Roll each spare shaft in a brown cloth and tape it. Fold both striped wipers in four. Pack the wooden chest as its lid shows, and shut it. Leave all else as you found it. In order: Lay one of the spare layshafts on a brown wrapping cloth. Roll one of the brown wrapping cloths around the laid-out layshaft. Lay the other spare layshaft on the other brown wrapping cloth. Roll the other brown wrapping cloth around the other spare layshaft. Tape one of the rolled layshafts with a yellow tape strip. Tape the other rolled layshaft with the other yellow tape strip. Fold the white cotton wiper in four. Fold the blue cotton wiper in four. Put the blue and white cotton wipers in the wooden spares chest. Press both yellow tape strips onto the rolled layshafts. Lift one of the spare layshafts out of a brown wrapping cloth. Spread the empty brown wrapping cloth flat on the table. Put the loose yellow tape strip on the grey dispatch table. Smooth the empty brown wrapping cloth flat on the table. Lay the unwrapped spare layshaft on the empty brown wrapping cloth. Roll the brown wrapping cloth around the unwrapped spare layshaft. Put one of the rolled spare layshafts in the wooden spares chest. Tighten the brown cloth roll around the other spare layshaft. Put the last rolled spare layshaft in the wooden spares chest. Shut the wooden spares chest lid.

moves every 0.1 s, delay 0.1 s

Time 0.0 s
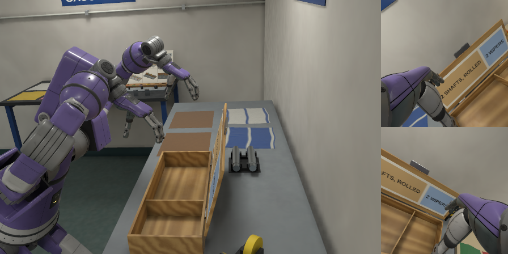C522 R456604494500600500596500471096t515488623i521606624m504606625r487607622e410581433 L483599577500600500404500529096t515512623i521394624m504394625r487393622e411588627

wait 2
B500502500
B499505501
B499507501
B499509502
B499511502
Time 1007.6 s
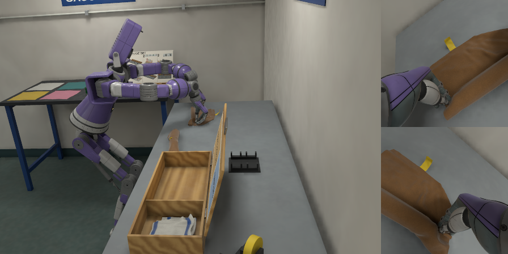C522 R498689744462593501593538498000t513541626i522549625m504550627r488547622e436625696 L498689805462593501407462502000t512455625i521453625m502452626r488453622e448628866

hold
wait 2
Lt506470486i498516492m503510494r500499500
Lt505485494i499506497m502502497r500497499
Lt503507500i500491501m501491500r499488500
Lt503515500i500489500m502486499r500488500
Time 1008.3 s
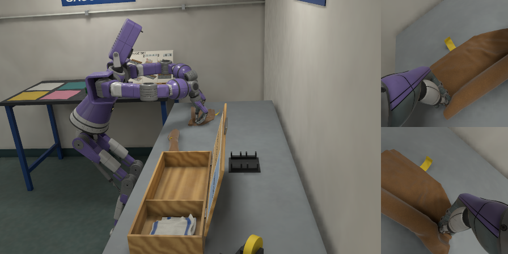C522 R498689744462593501592538498000t513541626i522549625m504550627r488547622e436625696 L498689805462593501407462502000t513454624i521450625m502450626r488452621e448628866

Lt503514499i500485500m502487499r500487501
Lt501513499i500487500m502490499r500491500
Lt500506500i500489500
Li499491501
Lt500500501i500491502m500496501
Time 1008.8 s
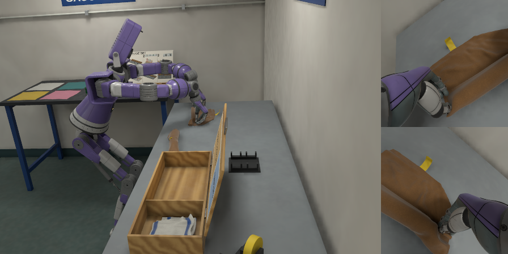C522 R498689744462593501593538498000t513542626i522550625m504550627r488547622e436625696 L498689805463593501407463502020t515471624i521437624m505435624r487435621e448628866

L500502500500500500500t500494499i500498501m499500500r500504500
Lt501489497i500502500m499502500
Lt501484495i500506499m500505499
Lt501489496m500503499
Lt500496499i500502500
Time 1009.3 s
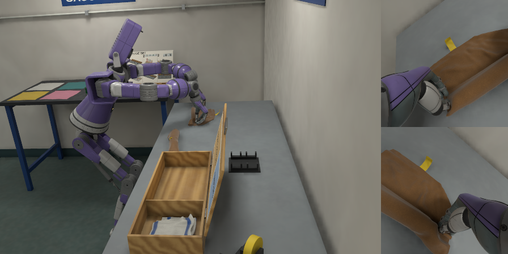C522 R498689744462593501592538498000t513542626i522550625m504550627r488547622e436625696 L498689805463593501407463502005t516459621i521440623m504437624r487439621e448628866

R500500500500500499500 L501500500t500503502i500499501m500500501r500501500
R500500499501500499500 L502499501500500499500t499506503i500497501m500499501
R500500499502500499500 L504498503t499506502i500497501r500502500
R499500499502500499500 L506497505500500498500m500500501
R499500500503500499500 L506496505500500498500t500503501i500498501r500502500
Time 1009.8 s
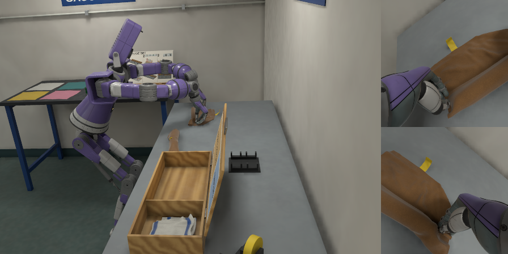C522 R498689744463593503593537498000t513542626i522550625m504550627r488547622e435625695 L499688806464593501407464502009t515463623i521439624m504437625r487441621e448628866

R500500500503500499500 L505494504500500497500t500508502i500497501m500498501r500494500
R500500500503500499500 L504492502499500496500
R500500499503500499500 L502489500499500494500
R499500499503500499500 L500487500499500492500
R499500500502500499500 L500485500500500491500
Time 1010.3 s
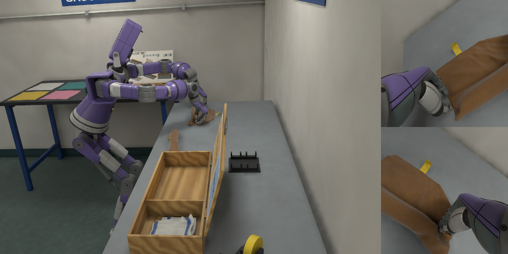C522 R498689744465593508594535500000t513542626i522550625m504550627r488547622e434626692 L501684807473596500404473502019t515470625i521436625m504435626r487435621e446627869

R500500500502500499500 L499486500500500492500
R501500499502500499500 L499487499499500493500
R500500499502500499500 L498489498499500491500
R499500500502500499500 L497492496498499489500
L494494492498499487500e496498507
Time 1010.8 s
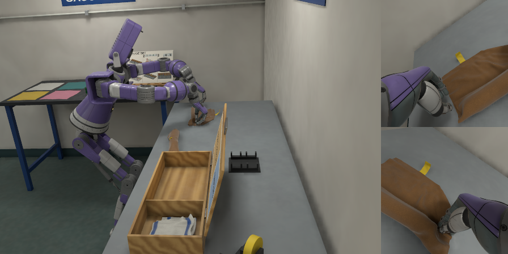C522 R498689744466594511594534501000t513542626i522549625m504550627r488547622e433627691 L501678806487599500401487502019t515470625i521436625m504435626r487435621e445625872

R500500500501500499500 L491495487498499487500e498498504
R500500500501500498500 L489495482497500487500
L488496479497500488500
R500500499501500499500 L488497479497500489500
R500500499501500499500 L488498480498499490500
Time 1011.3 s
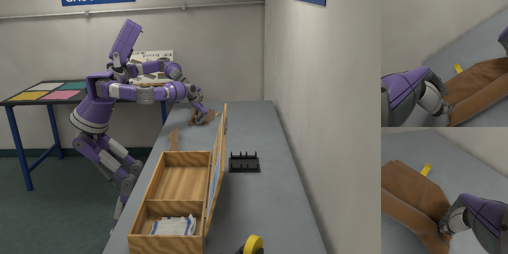C522 R498688744468594513595532502000t513542626i522549625m504550627r488547622e432627689 L497675797512599496401512501019t515470625i521436625m504435626r487435621e445626872

L490499483498499492500
R500500500501500499500 L493500487499500494500
L496501494
L498500497500500499500
hold
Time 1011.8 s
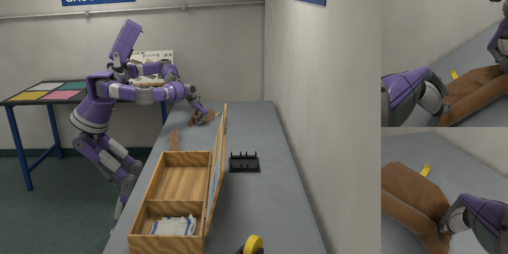C522 R498688744470594514595530503000t513542626i522549625m504550627r488547622e431628689 L494675791521598494402521500019t515470625i521436625m504435626r487435621e446628869

hold
L499501499500500499500t500501500i500499500
L497502497500500498500t500506500i500493500m500494500r500494500
L495503495500500497500t500512500i500488500m500489500r500489500
L494503493500500495500t500514500i500486500m500486500r500486500e503500493
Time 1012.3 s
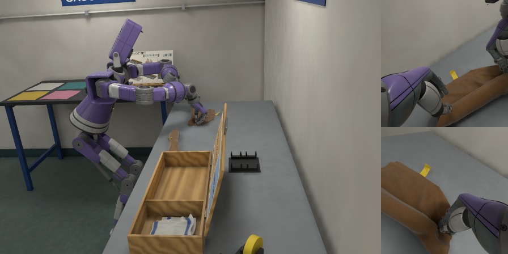C522 R498688744470594514595530503000t513542626i522549625m504550627r488547622e431628689 L493675790523597495403523500030t515476625i521430625m504430626r487430621e447628868

L493505492500500494500
L494507492500500494500
L495510493499500494500
L496511495499500494500
L498512496500500495500
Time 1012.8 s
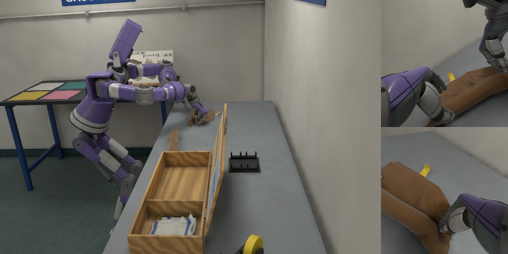C522 R498689744470594514595530503000t513542626i522549625m504550627r488547622e431628689 L491679786534594494406534500050t515485625i521421625m504420626r487420621e449632864

L500514497
L503514498500500499500
L503513499
L502510499
L502507499
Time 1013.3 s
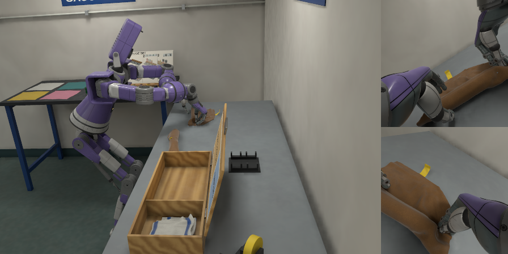C522 R498688744470594514595530503000t513542626i522549625m504550627r488547622e431628689 L492686785536593494407536500050t515486625i521421625m504420626r487420621e449636863

L502504500
hold
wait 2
Lt500493500i500505500m500506500r500506500
Li500511500m500511500r500511500
Lm500506500
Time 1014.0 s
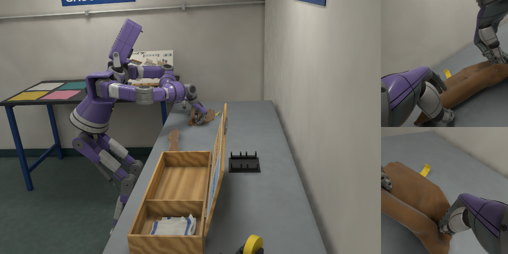C522 R498688744470594514595530503000t513542626i522549625m504550627r488547622e431628689 L493687785536593494407536500044t515483625i521423625m504423626r487423621e449637863

Lt500495500i500505500m500506500r500505500
Lt500496500i500502500r500502500
Lt501489498i500506499m500505499r500505500
Lt502477494i500513497m500508497r500507500
Lt502473492i500515496m500510497
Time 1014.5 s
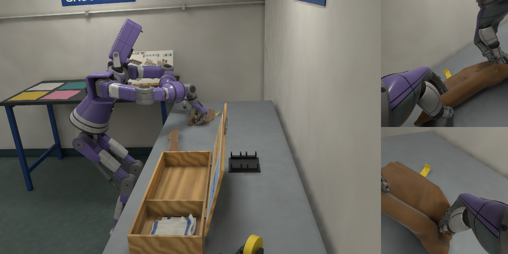C522 R498688744470594514595530503000t513542626i522549625m504550627r488547622e431628689 L492686785536593494407536500033t515479625i521430625m504430626r487431622e449637863

Lt502477494i499513497m500508498r501505499
Lt501481495i499511497m500507498r501505498
Lt501484496i499509498m500506498
Lt501486497i500508498r500504499
Lt501488498i500507499m500505499r500502499
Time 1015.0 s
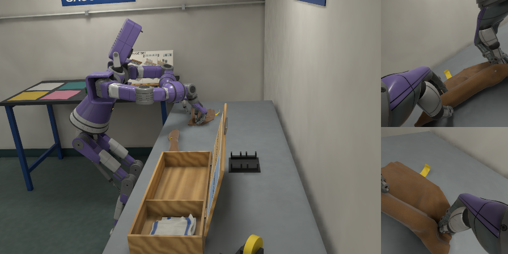C522 R498688744470594514595530503000t513542626i522550625m504550627r488547622e431628689 L493686785536593494407536500031t515478624i521432625m504431626r487432622e449636863

Lt501489498i500506499
Lm500504499
L500502500500500501500t500490498i500505499r501501500
L501502499500500504500t500491499
L502502499500500507500i500504499m501504499e501493500
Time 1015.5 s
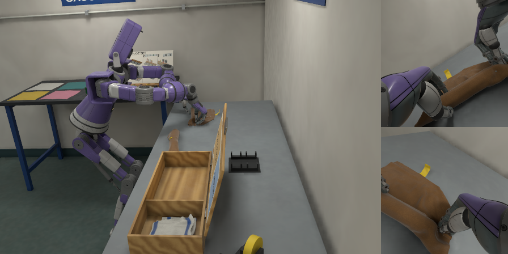C522 R498688744470594514595530503000t513542626i522549625m504550627r488547622e431628689 L493686785535593494406535500032t515478625i521432626m503431626r487432622e449636863

L503501499501501510500
L504501500501501513500t501491498
L506501500501501516500t501492498m500503499
L506501500501500517500
L506501499501501517500t500490499i500505499m500504499
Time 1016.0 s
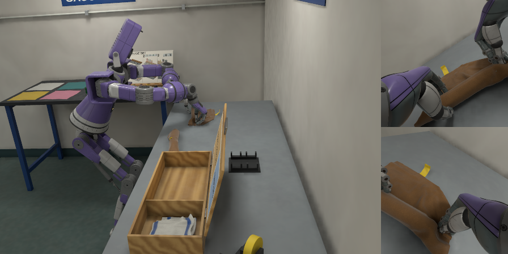C522 R498688744470594514595530503000t513542626i522549625m504550627r488547622e431627689 L494686785517598495402517501033t515479625i521431626m504431626r488432622e449632863

L506501499501501518500t501486498i500508499m500505499r500502499
L506501499501501518500t501482497i500510498m500506499e504491491
L506501500501501517500t501483497i500509498
L506501500501501517500t501486497i500508498m500505498r500501500
L506501499501501516500t500489498i500506499m500504499
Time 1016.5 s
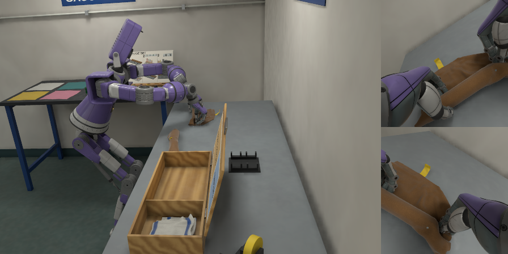C522 R498689744470594514595530503000t513542626i522550625m504550627r488547622e431628689 L496686785487599495401487503032t515479625i521432626m504431626r488433621e451629860

L505502499501501515500t500491499i500505499
L504501499501500512500t500492499i500504499m500503499
L502501500501500509500t500493499
L501501500500500506500t500494499i500503499
hold
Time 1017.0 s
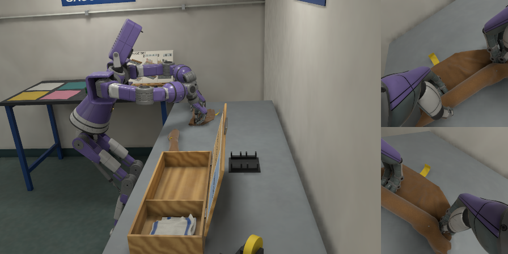C522 R498689744470594514595530502000t513542626i522550625m504550627r488547622e431628689 L497686785463593496407463504032t515479625i521432626m504432625r488433621e453629853

Lt500495499m500502500
Lt500493499
Lt501492499m500503500
Rt506535483i497480490 Li500504499
Rt504525489i498488494m501494495r499504500
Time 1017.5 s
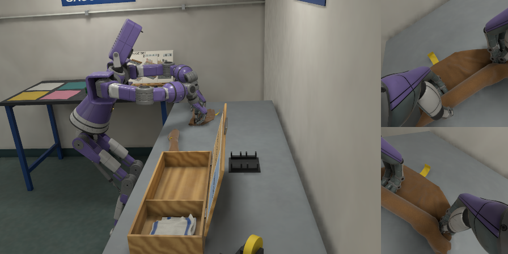C522 R498688744470594514595530503000t513542626i522550625m504550627r488547622e431628689 L497686785461592495408461504033t515479625i521432625m504431626r488433622e453629853

Rt503504497i499503499m500508500r500510500
Rt502489499i499513500m501509498r500515501 Lm500503499
Rt502486499i499515501m500510498r501510500 Lt500493499i500503500
Rt502484500i500513500m500511499r500508500
Rt500493500i500505500m500507500r500505499 Lt500494499
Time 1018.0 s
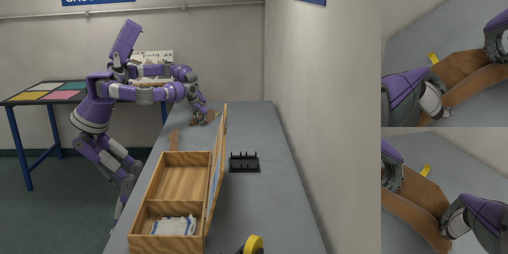C522 R498688744470594514595530503014t515533624i521562626m504560625r488561622e431628689 L497686785461592495408461504033t515479625i521432626m504432626r488433622e453629853

Rt500499500
Lt500495499
Rm500502501 Li500503499
hold
Rm500502502 Lm500502499
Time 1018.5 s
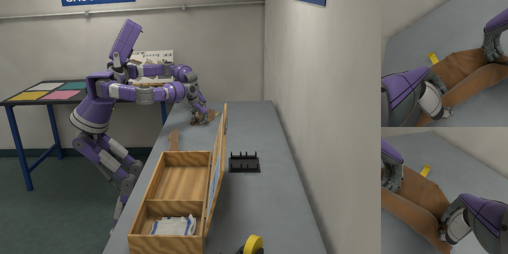C522 R498688744470594514595530503020t515529624i521565625m504564624r488565621e431628689 L497686785461592495408461504033t515480625i521432626m504432626r488433622e453629853

Ri501500500 Lt501492499i499504499m500503499
Lt501490498i499505499m500504499
R502501499 Lt501489498
R504500496i500499500m500503501 Li500506499
R506497493i499499500
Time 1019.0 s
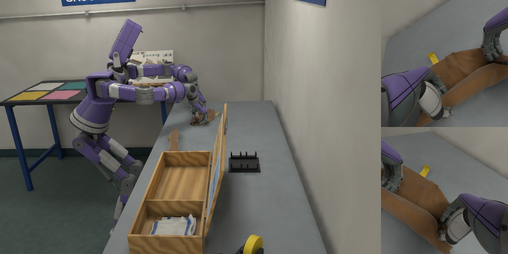C522 R499688743470594514595530503020t515529624i522565625m504563625r488565621e431628689 L497686785461592495408461504032t515479625i521432625m504431626r488433622e453629853

R507493490499500499500m499504501
R506487489499501497500m499502501 Lt501490499i500505499
R503482488498501495500m500499500 Lt500491499
R501479487498501494500m500498499
R500479487497501494500 Lt500492499i500504499m500503499
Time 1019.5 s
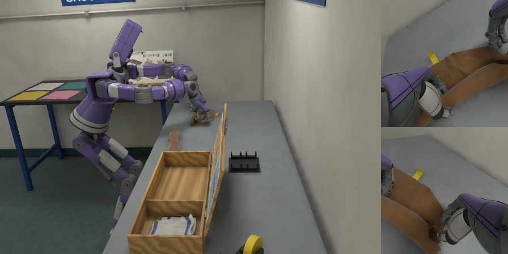C522 R502683738474596512597526501021t515529624i521564625m504566626r488565621e430626687 L497686785461592495408461504032t515479625i521432626m504432626r488433622e453629853

R500480487498501495500 Lt500493499i500503499
R500481486498500496500 Lt500494499
R500483484
R501484483499500498500
R501484482499500498500
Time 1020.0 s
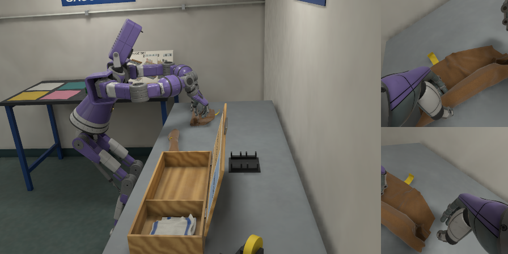C522 R502673730481598510598519500020t515529624i521564625m504564625r488565621e426622682 L497686785461592495408461504032t515480625i521432625m504432626r488433622e453629853

R500485482498500498500 Lt501492499i500504500
R500487483498500498500
R501489484499501498500
R501493487 Lt500493499
R500495490499500499500 Li500503499
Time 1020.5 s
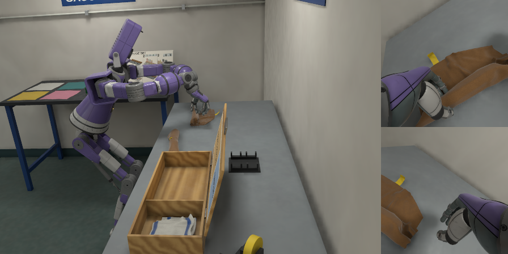C522 R503666722486599508599515499020t515529624i521564625m504564625r488565621e422619679 L497686785461592495408461504032t515479625i521432626m504432626r488433622e453629853

R500497495 Lt500494499
Lt500495499
R500500500
hold
Lt500493499
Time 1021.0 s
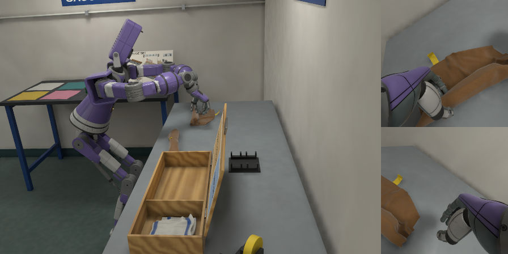C522 R503665720486599507599514499020t515529624i521564625m504564625r488565621e421619678 L497686785461592496408461504032t515480625i521432625m504432626r488433621e453629853

L500500500t500494499i499501499m500501499r500499500
L501498500t500499500i499496500m500496500r500494500
L502497500t500503500i500492500m500492500r500490500
L503496500t500504500i500492500m500491500r500491500
L502497499m500494500
L501497499
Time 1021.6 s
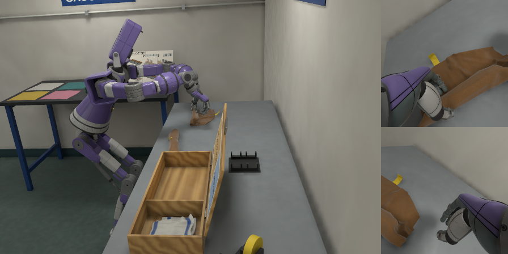C522 R503665720486599507599514499020t515529624i521564625m504564625r488565621e421619678 L498685785461592496408461504044t515483625i521424625m504423625r488423622e453629852

L501498500i500499500
hold
L500500500
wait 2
L500498500500500498500
L500494500500500496500
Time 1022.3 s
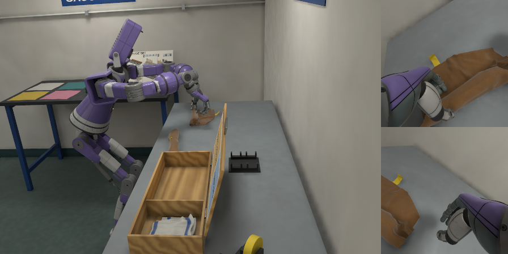C522 R503665720486599507599514499020t515529624i521564625m504564625r488565621e421619678 L498685785461592496408461504045t515483625i521423625m504423625r488422622e453628852

L500489499500500494500
L500486498500500491500
L499485497499499488500
L497486496498499487500e497491510
L495488495498499486500e497490509
